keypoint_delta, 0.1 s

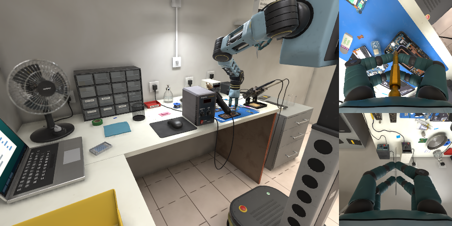R 583 45 1210, -27 82 51, -89 0 -46, 0, tips 19 -7 130, 19 6 130, -19 9 130, -19 -7 131. L 416 426 1081, 1 100 -1, -35 0 -94, 4, tips 19 10 109, 19 -10 109, -19 -5 107, -19 6 107. Base. Camera 1214, -1 39 92, 100 2 0

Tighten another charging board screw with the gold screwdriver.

R500500500t500502499i500497499m500496498r500504498 L499502499502499505499499497t500498499i500503498m500500499r500500499 B500500500
